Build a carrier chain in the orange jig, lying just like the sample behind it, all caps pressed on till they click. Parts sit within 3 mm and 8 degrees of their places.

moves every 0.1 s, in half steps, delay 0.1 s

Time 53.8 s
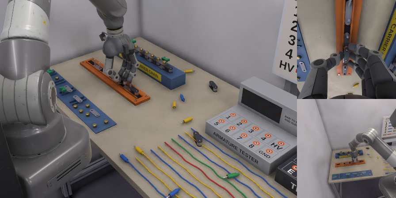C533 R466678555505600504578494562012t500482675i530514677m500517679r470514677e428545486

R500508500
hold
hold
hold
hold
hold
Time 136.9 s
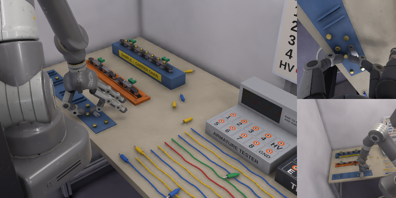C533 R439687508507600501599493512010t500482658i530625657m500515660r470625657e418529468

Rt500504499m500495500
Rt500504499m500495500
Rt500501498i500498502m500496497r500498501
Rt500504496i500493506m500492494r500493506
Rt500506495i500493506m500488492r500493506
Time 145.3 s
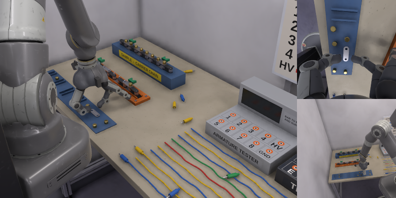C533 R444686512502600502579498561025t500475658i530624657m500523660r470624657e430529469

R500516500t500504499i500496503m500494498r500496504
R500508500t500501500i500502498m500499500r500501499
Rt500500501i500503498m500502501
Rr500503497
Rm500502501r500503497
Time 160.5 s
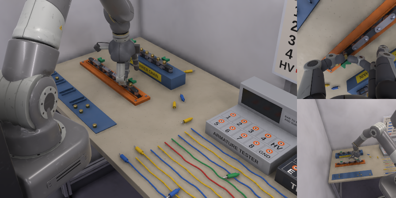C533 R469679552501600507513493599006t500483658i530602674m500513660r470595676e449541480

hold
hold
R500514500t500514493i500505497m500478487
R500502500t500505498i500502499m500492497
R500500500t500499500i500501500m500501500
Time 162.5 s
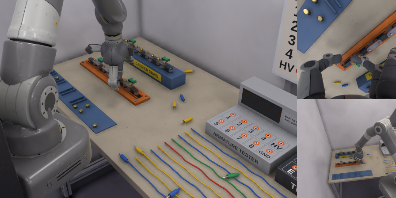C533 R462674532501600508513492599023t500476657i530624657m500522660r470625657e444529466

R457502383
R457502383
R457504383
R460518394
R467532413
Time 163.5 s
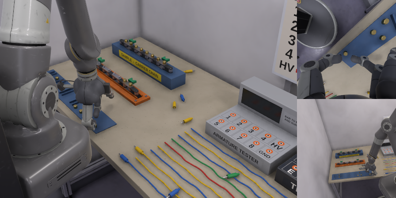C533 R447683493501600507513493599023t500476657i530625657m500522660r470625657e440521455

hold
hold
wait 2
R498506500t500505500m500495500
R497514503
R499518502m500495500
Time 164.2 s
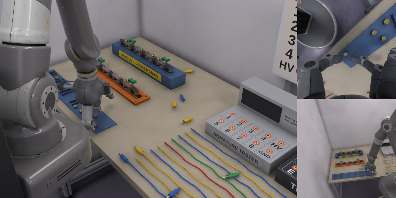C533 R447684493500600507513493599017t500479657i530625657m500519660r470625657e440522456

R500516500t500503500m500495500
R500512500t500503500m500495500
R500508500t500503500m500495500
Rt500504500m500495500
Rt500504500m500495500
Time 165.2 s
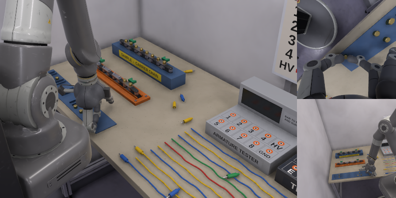C533 R447687493501600507513493599006t500482658i530621661m500512660r470619662e440524459

Ri500495504r500492506
Ri500493505m500492496r500493505
Rt500506497i500493505m500491495r500494504
R500496500i500493505m500490495r500494504
R501478504t500507497i500492505m500489495r500494504
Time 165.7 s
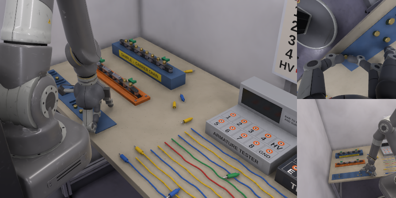C533 R447687493501600507513493599006t500483658i530611667m500512660r470609669e440524459

R503460514t500507496i500493504m500488494r500494503
R509446539t500508496i500494504m500488493r500495503
R516442568i500493504r500495503
R525454595i500494503m500487493r500494503
R530468614
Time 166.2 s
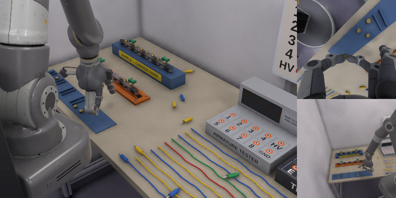C533 R449675504501600507513493599006t500483658i530602673m500512661r470601673e438520452

R532484624t500508495i500496501
R531492628i500496502r500497501
R533498628
R532500626
R531504618
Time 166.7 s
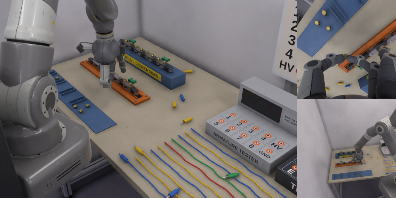C533 R459671542500600506513494599006t500483659i530596676m500512661r470595676e443532470

R526506607
R518514576
R510520543
R504514517
hold
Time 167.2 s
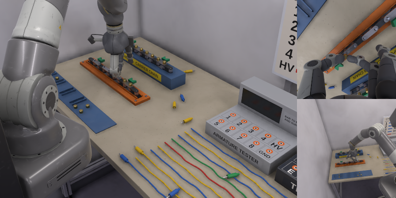C533 R463675560500600506513494599006t500483659i530595676m500512661r470595676e446543481

hold
hold
hold
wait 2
R500504500t500512493i500502499m500481488r500502499
R500508500t500517489m500475482
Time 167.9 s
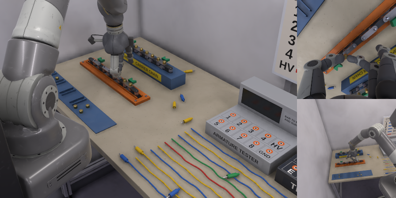C533 R463675560501600507513493599006t500483659i530595676m500511661r470595676e446542481

R500510500m500474482
R500512498t500519488i500500499m500473481
R501512498i500499500m500472480r500499500
R502514500t500519487r500499501
R500516500
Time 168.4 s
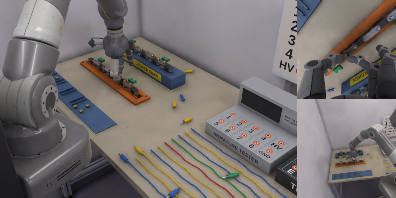C533 R464678559500600507513493599005t500483659i530596675m500512661r470596675e446544482

R500520500
R500526500
R500530500t500519488i500499501r500499500
R500532500
hold
hold
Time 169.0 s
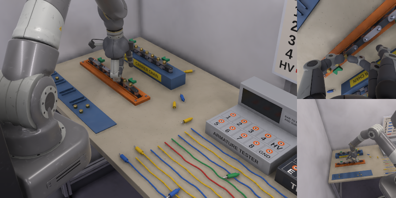C533 R463679559501600508513492599006t500483657i530595676m500512660r470595676e446545483

R500516500t500514493m500478487
R500504500t500505498m500491497
R500502500t500499500m500501500
R501502498t500498500m500502500
Rt500496500m500504500
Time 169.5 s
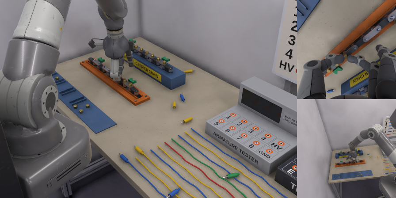C533 R463679559501600507513493599007t500482658i530595676m500512660r470595676e446544483

Rt500495500m500505500
R500500500i500515492m500508500r500514493
Ri500520488m500506500r500520489
Ri500520487m500503500r500520488
Ri500516489r500515489
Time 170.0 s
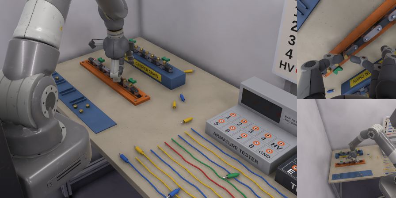C533 R464679559501600507513493599019t500478657i530610668m500520660r470610668e447544483

R500498500t500498500i500511492m500502500r500511491
R500486498i500507495
R494474493
R481478472500496500500i500501499r500502498
R465490447500490500500i500502498
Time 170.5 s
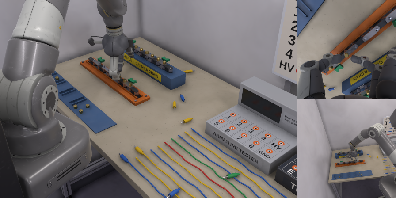C533 R462675557500600507512493599023t500476657i530623659m500522660r470624658e445541480

R447496424500488500500e470456460
R435498409500486500500e466452453
R431500401500484498500
R433500401498482499500
R433500403498484500500
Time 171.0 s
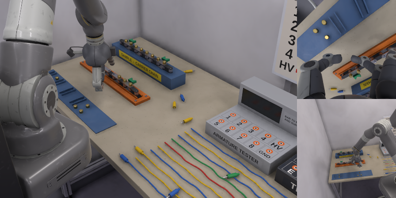C533 R445675532500600508498492600023t500476657i530623659m500522660r470624657e437528467

R434502407498484500500
R448516422498488500500
R462530443498492500500
R478538470499494502500
R491536490
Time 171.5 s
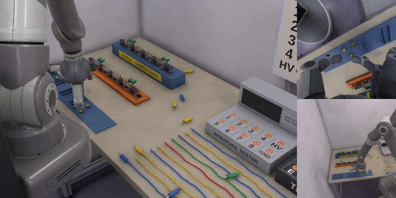C533 R432680514499600508487492599023t500476657i530623659m500522660r470624657e433525462

R500520498498500500500
R502506500
R500500500
hold
hold
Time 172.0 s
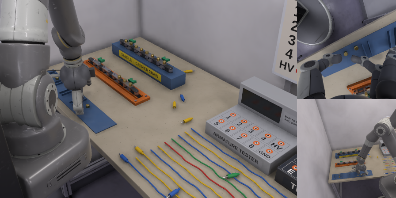C533 R432683514499600507487493599023t500476657i530623659m500522660r470624657e433526464

hold
hold
R500506500t500505501i500502498m500495500
R499512502
R499516502m500495500
R500516500t500504500m500495500
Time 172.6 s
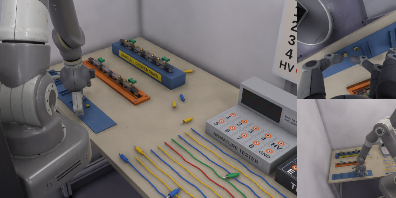C533 R432685514499600507487493599015t500480658i530622659m500518660r470624657e433528466

R500512500t500503500m500495500
R500508500t500504500m500495500
Rt500504500m500495500
Rt500504499m500495500
Rt500501498m500497498r500500501
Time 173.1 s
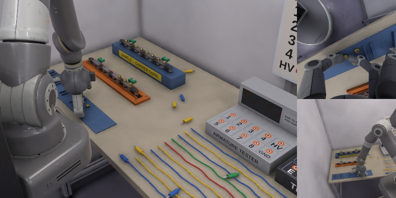C533 R432687514499600507487493599006t500483659i530622659m500513661r470624657e433529468

Rt500502497i500499500m500494496r500496504
Rt500503497i500497502m500493495r500493506
Rt500505498i500496503m500492496r500493506
Rt500506497i500498502m500491495r500492506
Ri500499500r500492506
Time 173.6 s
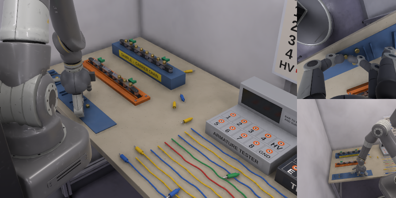C533 R432687514499600507487493599006t500483658i530613667m500512660r470617663e433529468

Rt500507497i500499500m500490495r500492506
Rt500507496i500497502m500489494r500492505
R500496500t500508496i500492505m500488493r500494504
R502482501i500492505m500487493r500494503
R506464509500502500500i500492505r500494504
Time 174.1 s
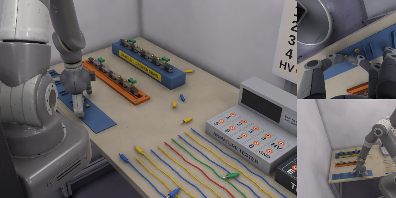C533 R432686514499600507487493599006t500483658i530607671m500512661r470606671e433528467

R513450528500504500500i500493504r500494503
R522444548500506500500i500494503r500495503
R533452570500510500500
R544466588500512500500i500497501r500497501
R551482601500514500500i500496501
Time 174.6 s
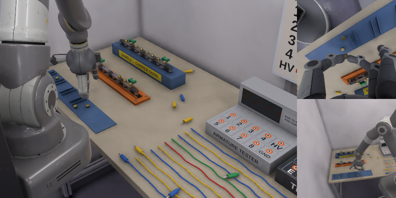C533 R439673530500600507495493600006t500483658i530598675m500512661r470599675e435526464

R552492605500516500500
R553498607500516500500i500498501r500497501
R552500605502514500500
R548502597502514500500
R541504585502512500500
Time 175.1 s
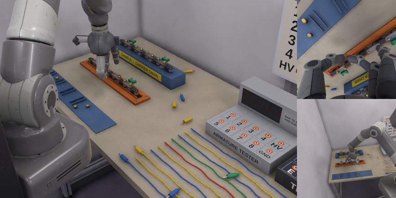C533 R453672558500600506509494599006t500483658i530595676m500512661r470595676e441539479

R529512559502508500500
R516518533502504500500
R505512513
hold
R500498500
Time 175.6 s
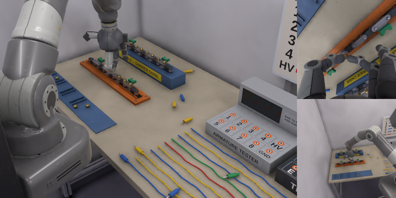C533 R458675567501600506513494599006t500483658i530595676m500512661r470595676e442546485

R500498500502500500500
hold
hold
hold
R500504500t500512493i500502499m500480487r500503499
R500508500t500517489m500473480
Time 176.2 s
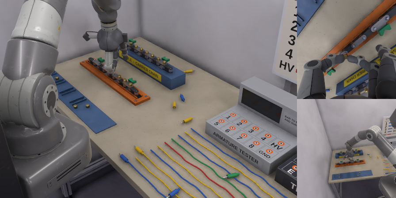C533 R458675567501600507513493599006t500483658i530595676m500512661r470595676e442546485

R500512500t500518489i500501499m500472480r500501500
R500512500i500499500r500498501
R500514500t500519488
R500514500i500499501
R500516500
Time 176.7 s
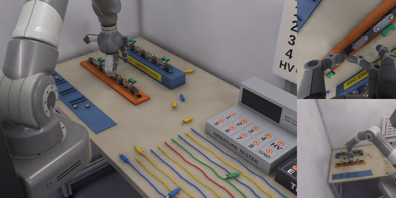C533 R458678567501600507513493599006t500483659i530595676m500512660r470596676e443548486

R502520500
R502526500
R500532500
hold
R500530500
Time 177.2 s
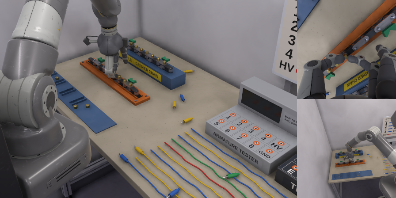C533 R458679567501600508513492599007t500483657i530595676m500513660r470596676e443548487

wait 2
R500514500t500510495m500484492
R500502500t500500501m500499500
R502500500t500498500m500501500
Rt500497500m500503500
Rt500496500m500505500
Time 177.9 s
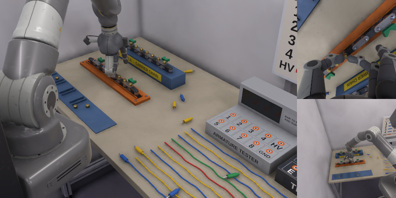C533 R458679567501600507513493599007t500482658i530595676m500512660r470596676e443548487

R500500500t500494500i500508496m500507500r500508496
Rt500497500i500517491r500517491
Ri500519489r500519489
Ri500516489r500515490
Ri500513490r500509493
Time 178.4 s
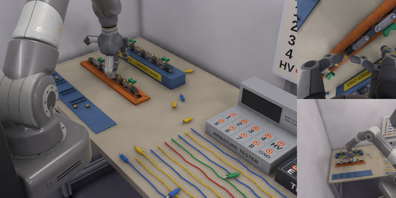C533 R458679567501600507513493599019t500477658i530612667m500520660r470613667e443548487

R500498500t500498500i500510492m500502500r500508494
R499486496r500507494
R495476489t500499500i500503497
R483480463
R469490433i500501499
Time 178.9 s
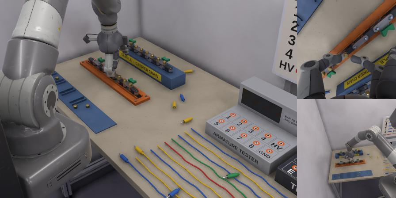C533 R457676566501600507513493599023t500476658i530624658m500522660r470623659e442546485

R457496407r500501499
R449498393
R448500387
R448504389
R453516398r500502498
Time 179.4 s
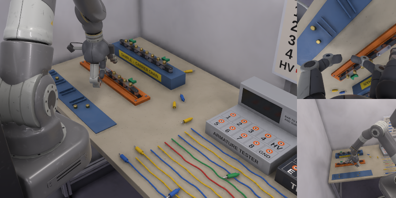C533 R444675538501600508513492599023t500476658i530625657m500522660r470623658e435529468

R460530413
R475536446
R490534478
R498520492
R500506498
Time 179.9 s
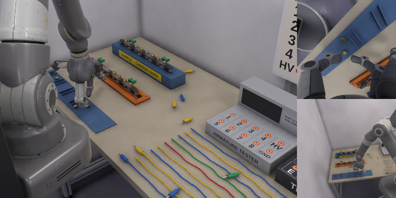C533 R437683522501600507513493599023t500476658i530625657m500522660r470623659e433528468

hold
hold
hold
hold
hold
R498506500t500505500m500495500r500502498
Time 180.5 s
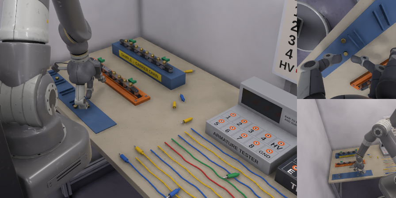C533 R437683522501600507513493599023t500476658i530625657m500522660r470623659e433528468

R498514500
R499518502m500495500
R500516502t500503500m500495500
R500510500t500503500m500495500
R500506500t500503500m500495500
